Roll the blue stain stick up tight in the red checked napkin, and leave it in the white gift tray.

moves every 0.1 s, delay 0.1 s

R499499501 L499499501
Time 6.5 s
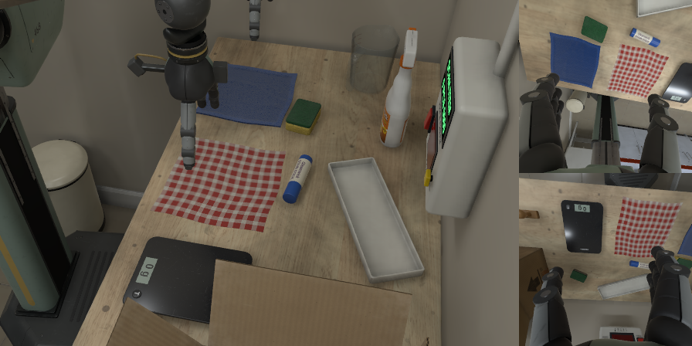C546 R472663432500600500507500600126t500425645i523574647m500574647r477574647e406580397 L499659517499600500493500400126t500576645i523426647m500426647r477426647e447579572

B504500500
B514500500
B524500500
B529500500
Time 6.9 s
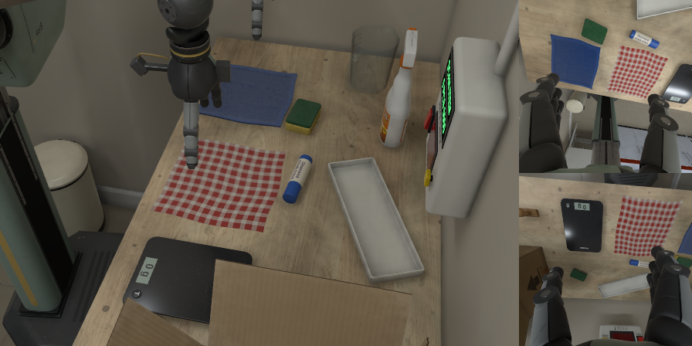C546 R475662432500600500507500600126t500425645i523574647m500574647r477574647e409580397 L501658516500600500493500400126t500576645i523426647m500426647r477426647e449579571

B524500500
L499500502 B513500500
hold
hold
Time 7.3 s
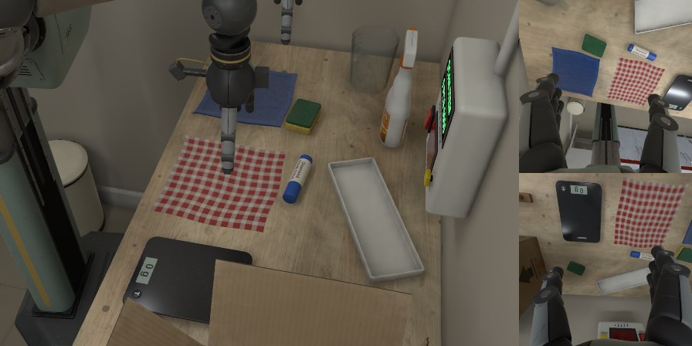C546 R488664431498600500507500600126t500425645i523574647m500574647r477574647e419580397 L514660515498600501493501400126t500576645i523426647m500426647r477426647e459579570

hold
hold
hold
hold
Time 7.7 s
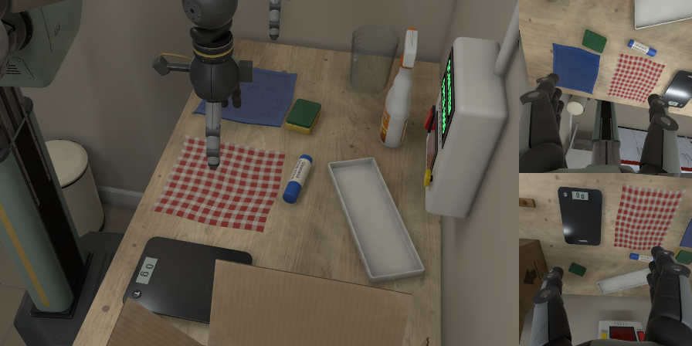C546 R483662431500600500507500600126t500425645i523574647m500574647r477574647e418580396 L509658516500600500492500400126t500576645i523426647m500426647r477426647e458579571

hold
hold
hold
hold
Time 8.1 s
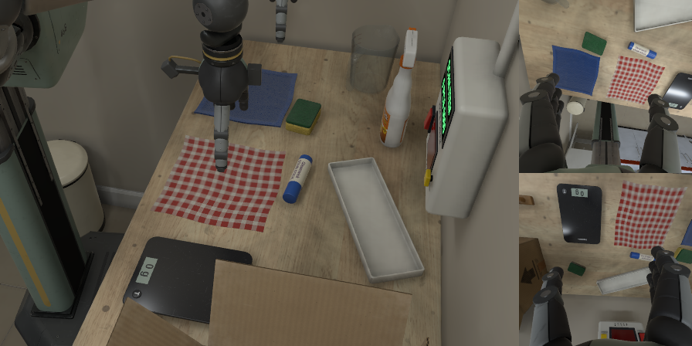C546 R485663431499600500507500600126t500425645i523574647m500574647r477574647e419580397 L511659516499600501493501400126t500576645i523426647m500426647r477426647e459579571

R500500501 L500500501
R502501500
R501500499501501500500
R499499497503501499500
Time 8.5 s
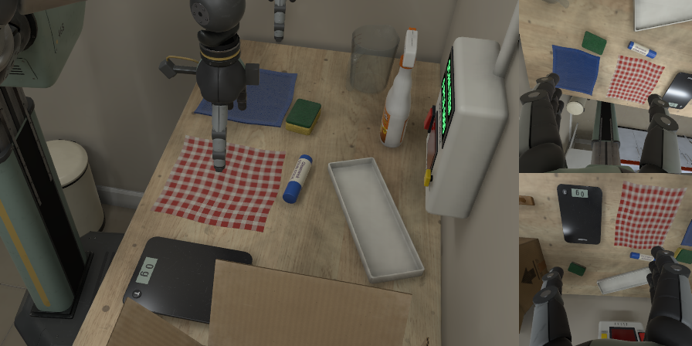C546 R485663431499600501507499600126t500425645i523574647m500574647r477574647e419580397 L511659516499600501493500400126t500576645i523426647m500426647r477426647e459579570

R498499496504501498500
R497500495504502498500e493504493
R498500493504502498500e491503492
R499501493505502497500e490506489
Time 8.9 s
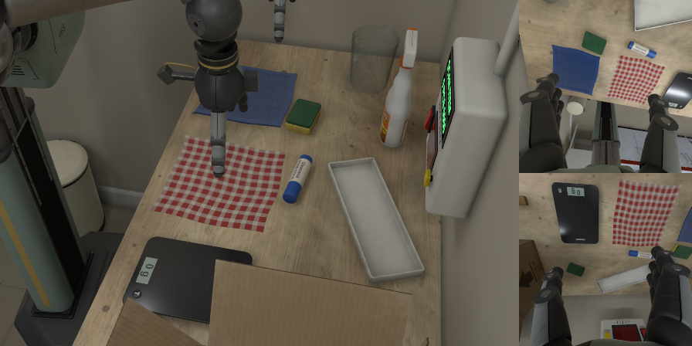C546 R484663429502600507510493599126t500425645i523574647m500574647r477574647e415582393 L511659515499600501493501400126t500576645i523426647m500426647r477426647e459579571

R500502493507503497500e488509486
R500502492508503496500e487512485
R499502491508503496500e485514484
R498503492510503496500e484516483
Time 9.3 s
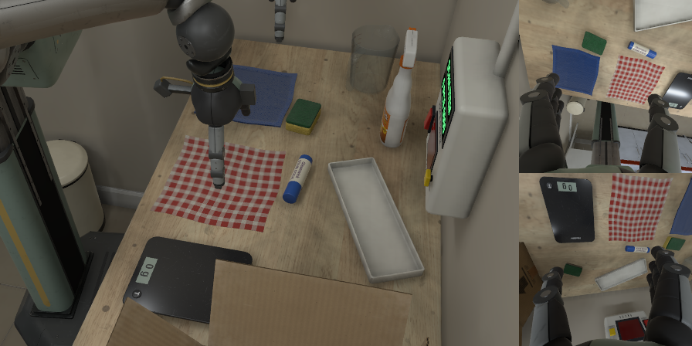C546 R485664425508598517513482597126t500425645i523574647m500574647r477574647e409585387 L511659516499600501493500400126t500576645i523426647m500426647r477426647e459579570

R499504494511503495500e483518483 L498499502
R499505495511503494500e483522482
R500505497512503494500e482524482
R500506498513502494500e482526483
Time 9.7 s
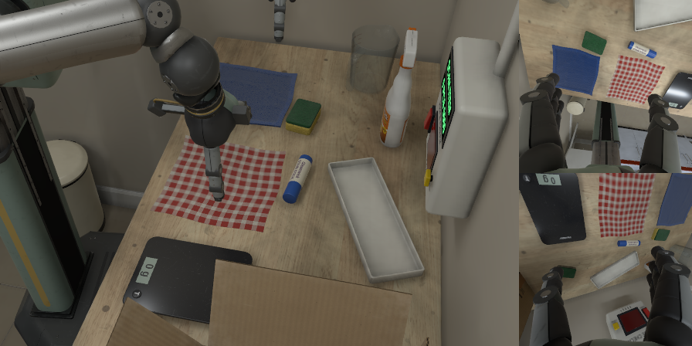C546 R485667422516593533515465592126t500425645i523574647m500574647r477574647e401594379 L511659516499600501493500400126t500576645i523426647m500426647r477426647e459579571

R501507500514502494500e482530483
R501506504515502493500e483533484
R502506507516502492500e483535486
R503506511518502492500e485539488
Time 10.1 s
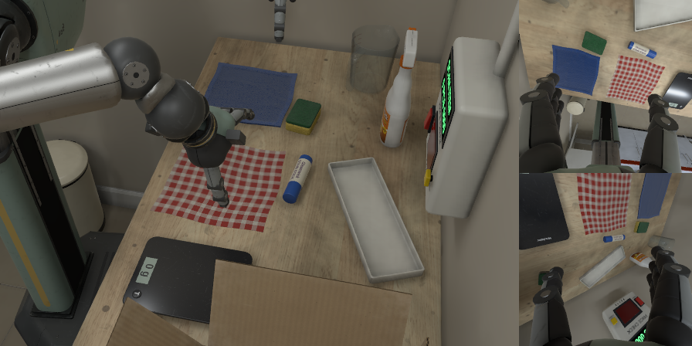C546 R487669423527581552513444581126t500425645i523574647m500574647r477574647e392607371 L511659516499600501493500400126t500576645i523426647m500426647r477426647e459579571

R504505515518501492500e488544489
R505503518518500491500e490546491
R506502522519500490500e491547495
R507500525520500490500e494550499
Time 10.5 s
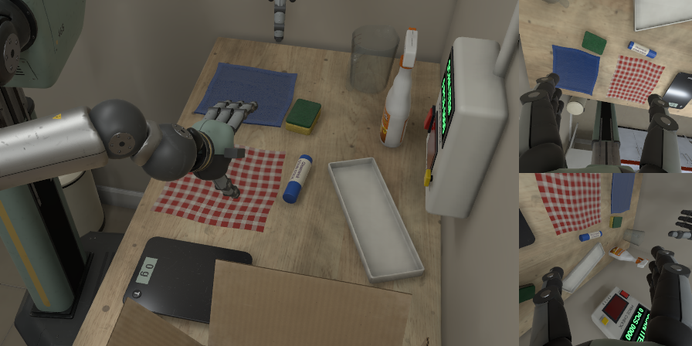C546 R489671430537560571505422562126t500425645i523574647m500574647r477574647e386627366 L511659516499600501493500400126t500576645i523426647m500426647r477426647e459579571

R507499528519499491500e502552501
R508503528517498492500e507550505
R510504531515497492500e513550509
R510509532511496494500e519545511
